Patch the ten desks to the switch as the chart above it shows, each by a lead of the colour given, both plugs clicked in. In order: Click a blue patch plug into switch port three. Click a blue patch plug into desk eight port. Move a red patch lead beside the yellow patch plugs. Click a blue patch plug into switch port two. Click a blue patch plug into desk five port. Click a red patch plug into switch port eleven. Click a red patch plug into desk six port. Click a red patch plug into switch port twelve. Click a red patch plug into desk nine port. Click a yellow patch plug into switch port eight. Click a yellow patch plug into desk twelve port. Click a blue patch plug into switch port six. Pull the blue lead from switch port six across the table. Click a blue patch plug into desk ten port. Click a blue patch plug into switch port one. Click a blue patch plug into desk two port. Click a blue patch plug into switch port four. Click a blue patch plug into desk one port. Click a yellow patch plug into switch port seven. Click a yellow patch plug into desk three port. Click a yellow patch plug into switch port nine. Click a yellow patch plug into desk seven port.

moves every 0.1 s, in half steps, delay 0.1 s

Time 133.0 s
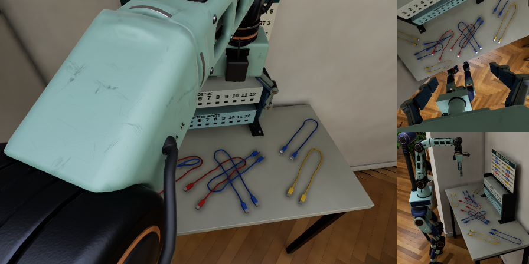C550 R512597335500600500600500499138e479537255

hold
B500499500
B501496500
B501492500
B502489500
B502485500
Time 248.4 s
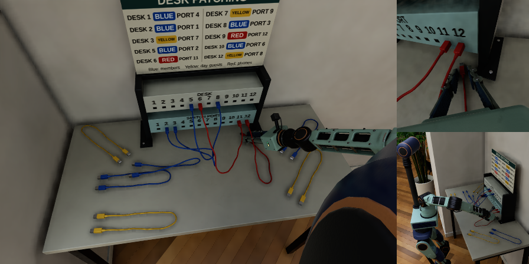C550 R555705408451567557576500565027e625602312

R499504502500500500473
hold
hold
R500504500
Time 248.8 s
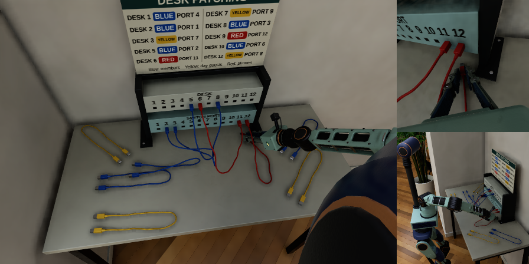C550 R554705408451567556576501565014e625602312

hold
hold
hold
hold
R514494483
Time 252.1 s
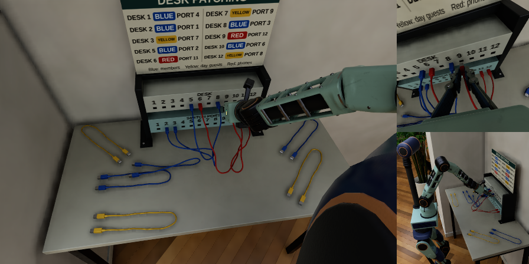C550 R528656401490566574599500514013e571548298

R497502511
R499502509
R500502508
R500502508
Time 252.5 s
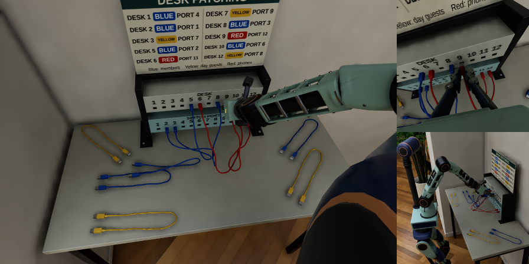C550 R528657403490567574599500514013e570549300

R498502507
R499500509
R498500513
R497500518
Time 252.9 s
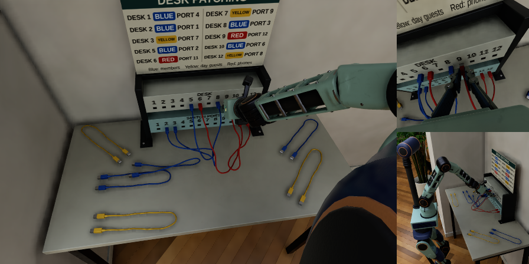C550 R528657405490567574599500513013e570549301

R496500520
R495500525
R494502529
R494502529
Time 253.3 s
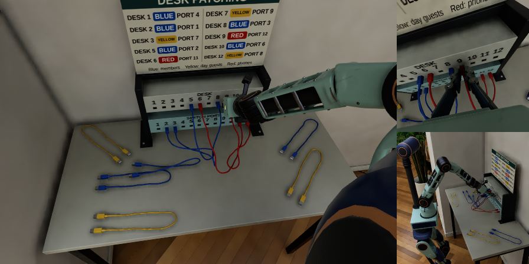C550 R527657407490567573599500513013e569550302

R496500526
hold
R497500518
R499500509
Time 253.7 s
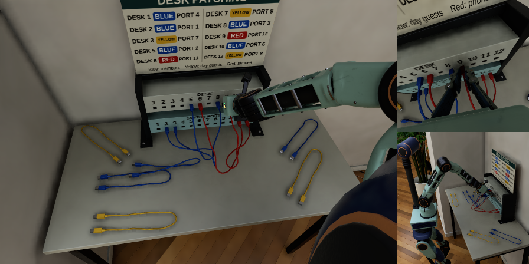C550 R527657407490568573599500513013e568550302

R499500504
R498500501
hold
hold
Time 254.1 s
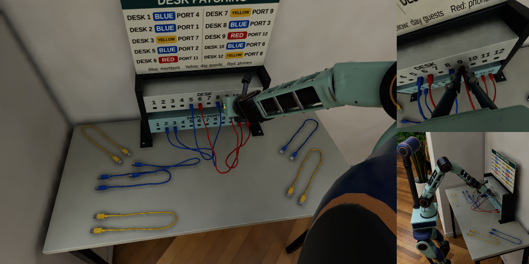C550 R527657407490567574599500513013e569550302

R499500498
R500500494e512500498
hold
hold
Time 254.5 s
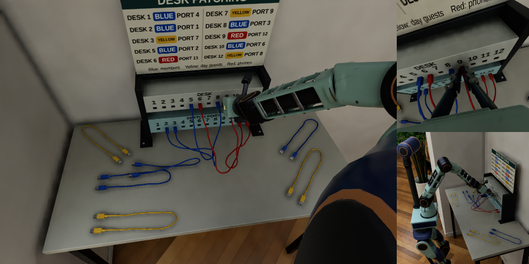C550 R527657407490566574599500513013e571550302

R500498494500500500511
hold
hold
hold
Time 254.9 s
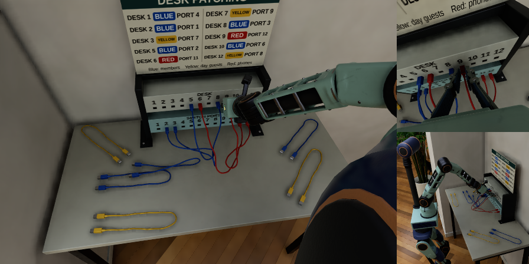C550 R527657406490566574599500514020e571550302

R501500498498498501500
R506486479498496501500
R513474460500492500500
R521474452498480499500
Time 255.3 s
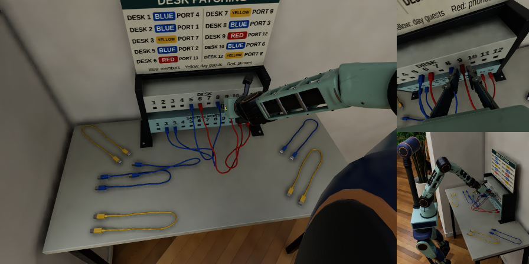C550 R528656404488567573599500515024e571548299

R531484451496470499503
R538496453496466499500
R540506459495464497500
R541512462495462497500
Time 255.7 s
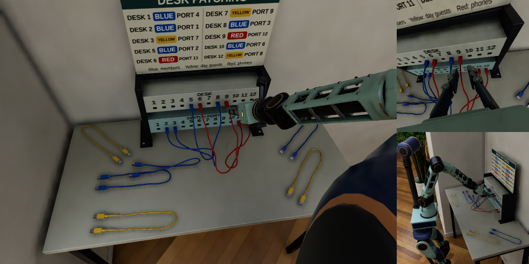C550 R535652392473569567593500537027e585545286

R541516464495462497500
R546518465495462497500
R543520468495462497500
R544524468495462497500e566536490
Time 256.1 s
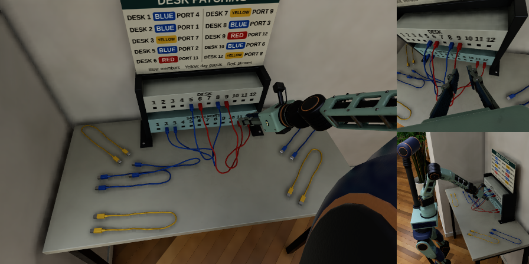C550 R543655385459572557581500559027e599550283

R543524468497464497500e555532494
R543522468497464497500e545532497
R541522469497462497500e538532501
R541524469497462497500e535530504
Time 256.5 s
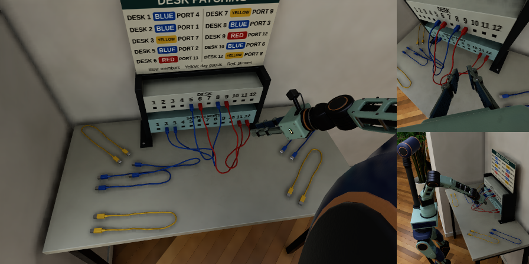C550 R554660377445574539558500582027e614559281

R541522469496464495500e531530507
R541522469496464495500e528528508
R541522469496464495500
R539522469498464494500
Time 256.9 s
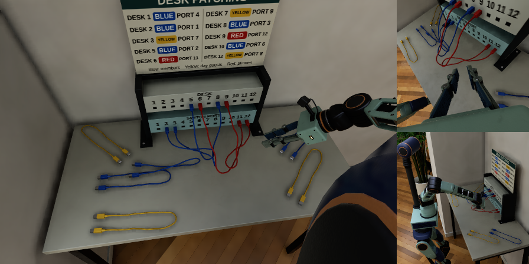C550 R563665370439576521532500595027e621566282

R539522469498464494500
R539522469498462494500
R539524469498462494500
R538522467498464494500
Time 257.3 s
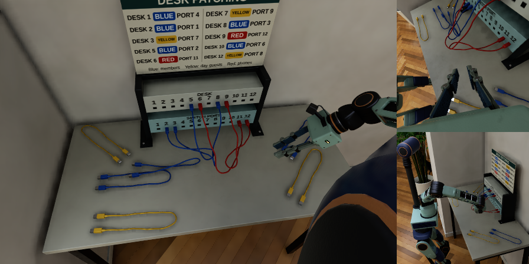C550 R571669364438579505508500600027e624571285

R538522467501464496500
R538522467501462496500
R538522467500462494500
R536522468500462494500
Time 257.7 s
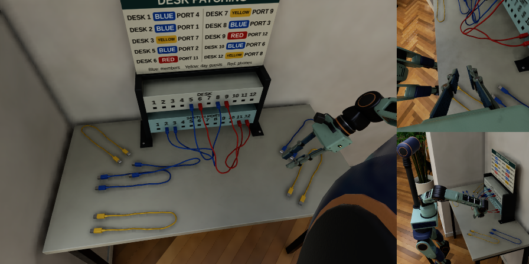C550 R579674357442580488480500598027e627576288

R536522468501464496500
R536524468501464496500
R536524468503462495500
R534524469503462495500
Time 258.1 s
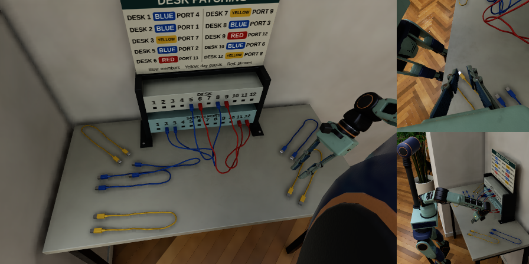C550 R587679350450583474453500588027e628580291

R534528467503462495500
R530532470503466495500
R526534475503470495500
R519538481501476498500
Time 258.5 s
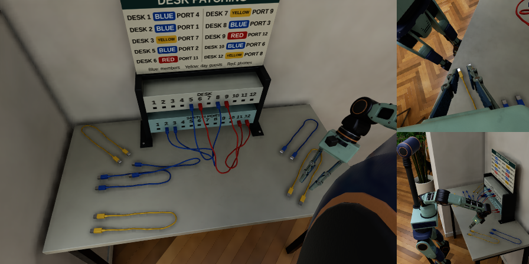C550 R595686343462585463430499572027e629582292

R511540488501486498500
R505526496501494498500
hold
R500500500500500500500
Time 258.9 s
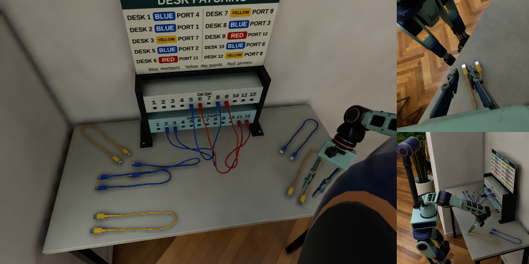C550 R598693340468586460422500563027e630586294

hold
R500502500
R499520502500498500500
R495540504500494500500
R495548504500494500500
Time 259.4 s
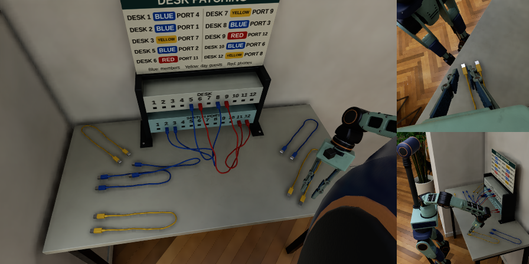C550 R598696340468586459421500561027e630587295

R496544501500496500500
R500534500
R500522500e507518502
R500510500
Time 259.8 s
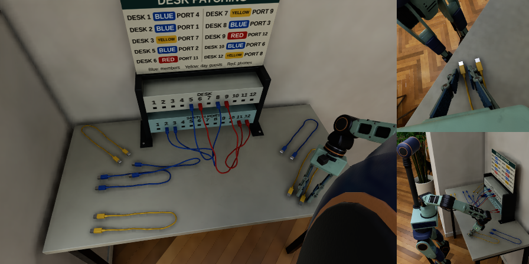C550 R597705341469585458419500559027e631594299

R500508500502500499490
R500508500500500500490
R500508500500500500490
R498506501500500500491
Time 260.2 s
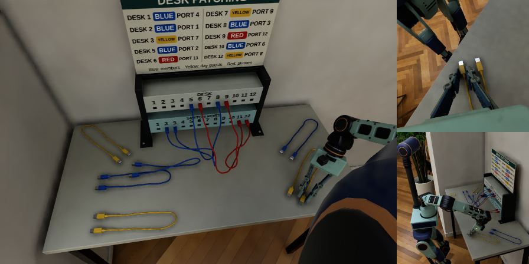C550 R597705341469585458419500559017e631594299

R498506501502500499491
R500506500500500500493
R500506500500500500493
R500506500500500500493
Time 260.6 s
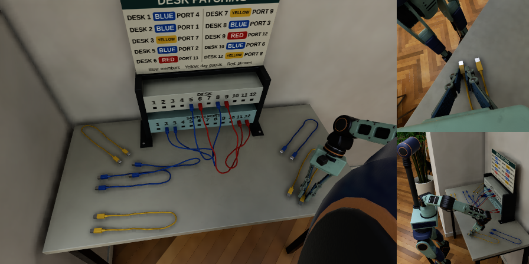C550 R597705341469585458419500559013e631594299

hold
hold
R499482502500504500500
R499456504500510500500
R498440513500520500500
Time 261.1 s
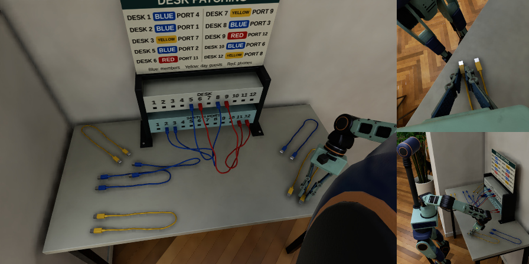C550 R597702341468585459421500561013e631593299

R498442520500530500500
R496452528500536500500
R495458531501538502500
R494462535501536502500
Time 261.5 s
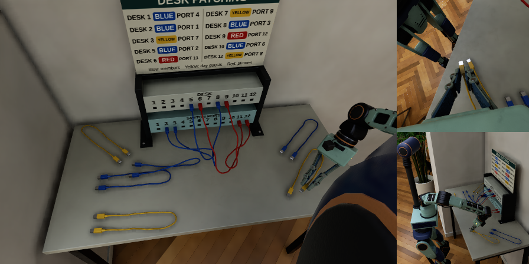C550 R596689347459586469440500580013e630584293

R493466538500536500500
R491470540500536500500
R492472542501536502500
R492472542501538502500
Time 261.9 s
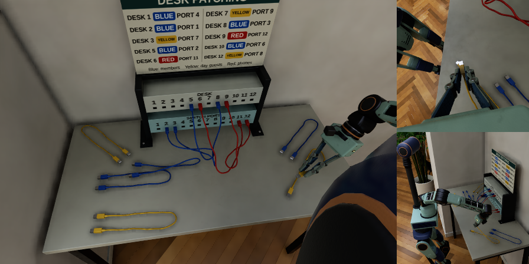C550 R594683354453586480460500592013e629581291

R492474542500538500500
R490474541500536500500
R488474541500536500500
R488474541502536499500
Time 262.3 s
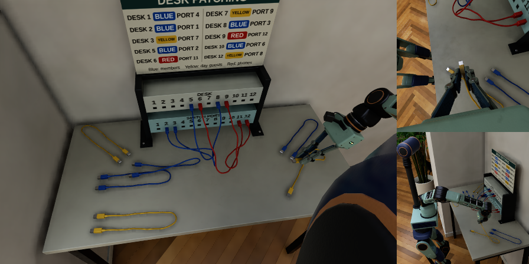C550 R592677364449586493488501599013e627578290

R485474540502536501500
R483476541501536502500
R479476540500536500500
R474476537500536500500
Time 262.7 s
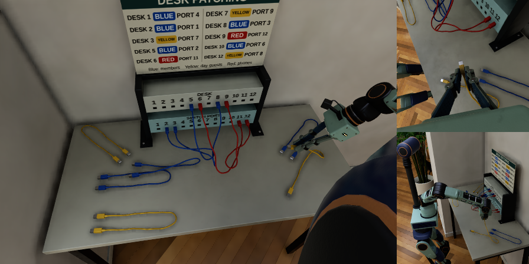C550 R589672373449586508516501599013e624572289

R471476536502536499500
R469480535502536501500
R466480533501536502500
R461482531500538500500
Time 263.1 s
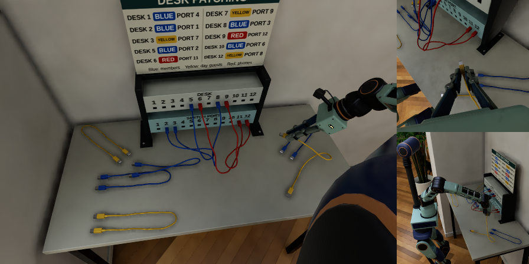C550 R582667381453586522542500591013e617565288

R456484528500538500500
R453488523502536499500
R451490519502536499500
R446492515500536500500
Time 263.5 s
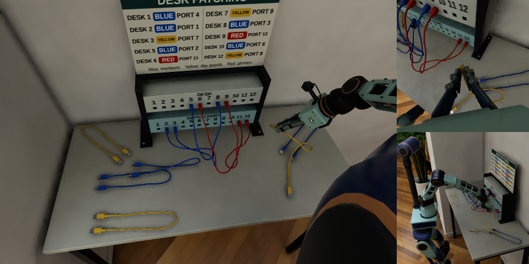C550 R571663387463585536569500572013e604555289

R445494513500536500500
R445496513500536500500
R445496511500536500500
R445498513500536500500
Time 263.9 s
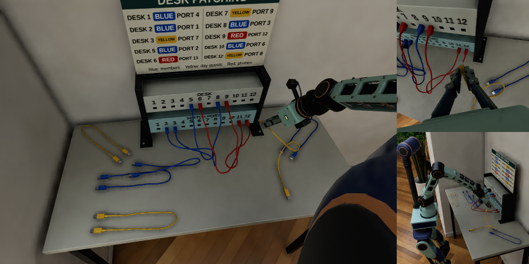C550 R559663390474586544586500551013e588548290

R446502515500536500500
R453510517500534500500
R458518519500532500500e421498522
R460534525502528499500e424510538
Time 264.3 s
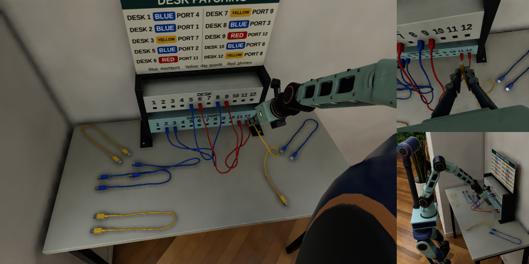C550 R549664393485586549596500529013e573545293

R462556533502524499500e416524555
R451568532500518500500
R434566522
R421550510
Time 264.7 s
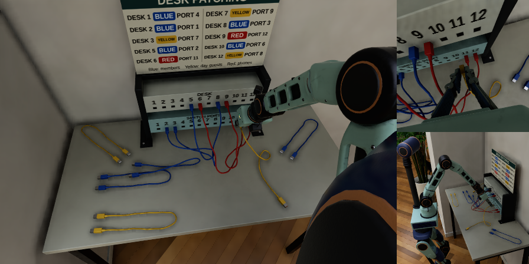C550 R539677399493586551599500514013e556550304

R414536499
R423522494
R439514494
R462510499
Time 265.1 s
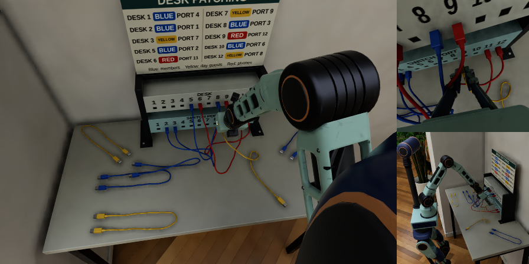C550 R521684399493585551599500514013e536556307

R485508507
R497506509
R500504508
R500502506
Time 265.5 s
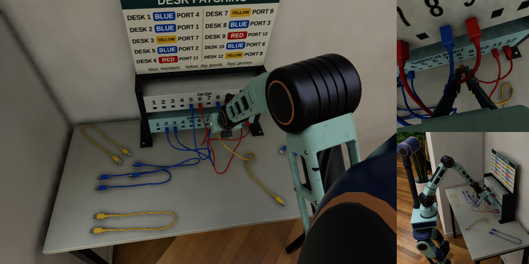C550 R519685401493585551599500514013e535558309

hold
hold
hold
R499502504
R500504506
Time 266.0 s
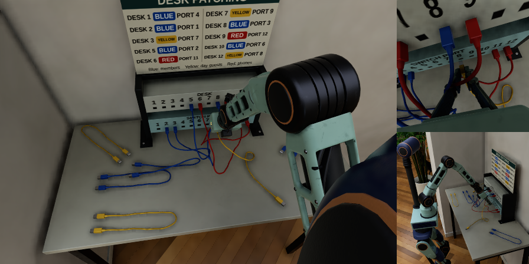C550 R519685401493585552599500514013e535558309

R500504508
R500504508
R500506508
R500506508
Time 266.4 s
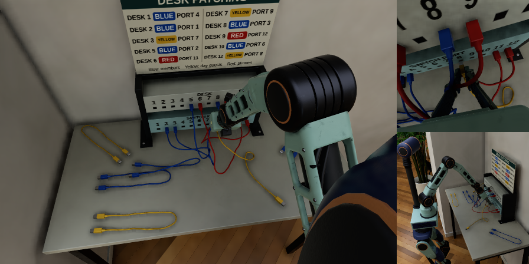C550 R519686403493585551599500514013e535560311

R501502510
R499500511
R498500513
R496500516
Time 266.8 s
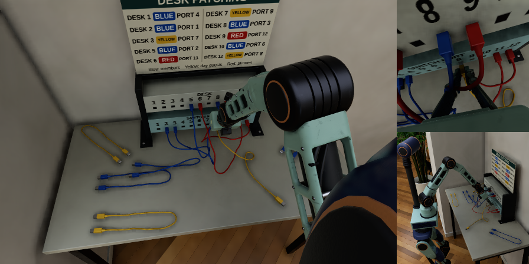C550 R519687405493586551599500514013e535561312

R496500520
R496500522
R496500528502500501500
R495502533
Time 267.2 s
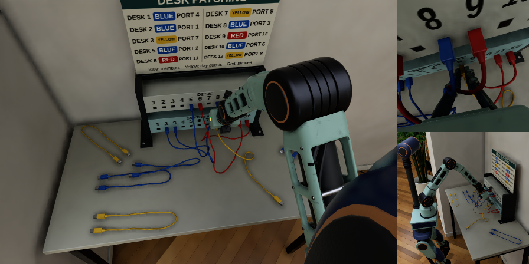C550 R519687407493586550599500514013e535562313

R496500526
R495500525
R497500518
R499500509
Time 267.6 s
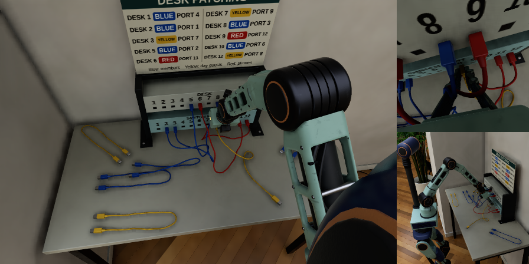C550 R519687407493586550599500514013e536562314

R499500502
R500500500
hold
R500500500
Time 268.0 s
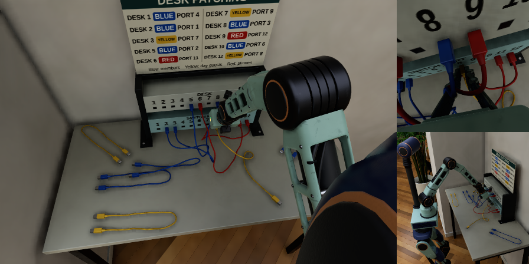C550 R519687407493585552599500514013e536561313

hold
hold
R499500496
R500500494
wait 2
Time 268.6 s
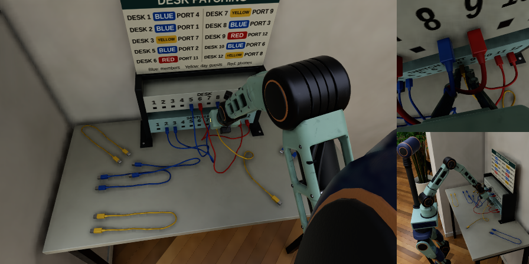C550 R519687407493585552599500514013e535561313

hold
R500500494498500501511
hold
hold
hold
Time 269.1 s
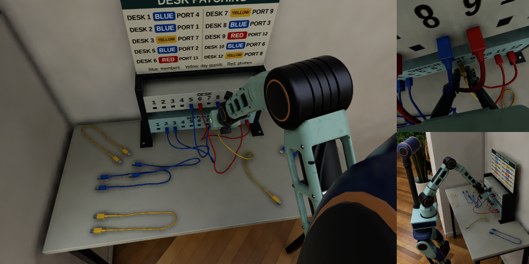C550 R519687406492585552599501514024e536561313

R505490494499500498500
R511470482
R534456473
R567456473
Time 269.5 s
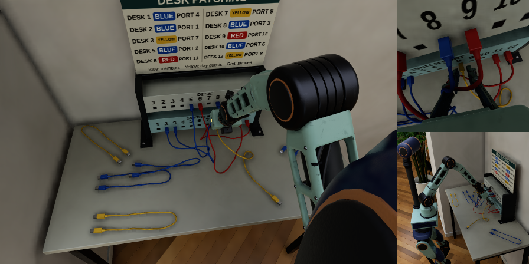C550 R521683403493585552599500514024e539556308

R589454475500504500503
R592448472498508501500
R570444468496516501500
R544440466496528501500
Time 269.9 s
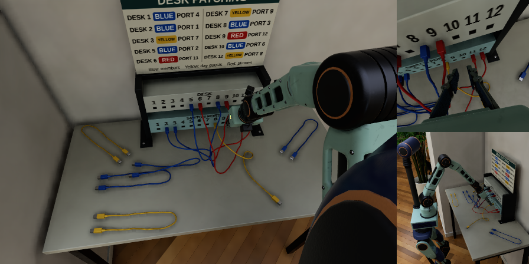C550 R539672397495585552600500509027e551547298

R523452466496536499500
R513472467496538499500
R511492469496538499500
R514504471496538499500
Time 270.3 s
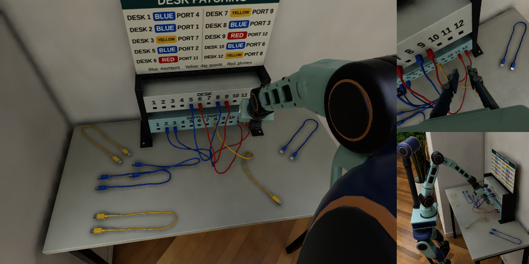C550 R544663390506587550599501487027e543544289

R513510469496538499500
R511514469496540499500
R511516469496538501500
R511516469496536501500
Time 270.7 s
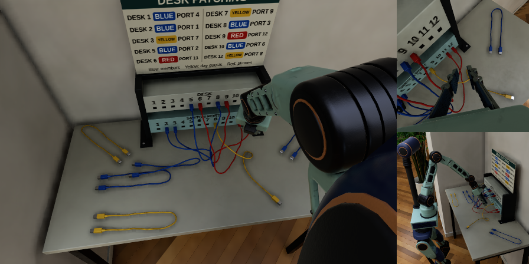C550 R547665383519588543591500459027e532546286

R515514468496538501500
R512514471498538501500
R512516471498538501500
R514516471497538503500
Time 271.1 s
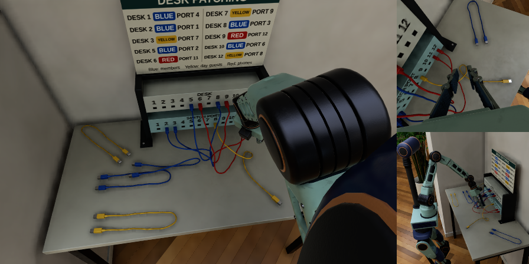C550 R550668376531589533573500432027e522550285

R514516471497538503500
R514514471497538503500
R512514471497536503500
R514514471497536503500
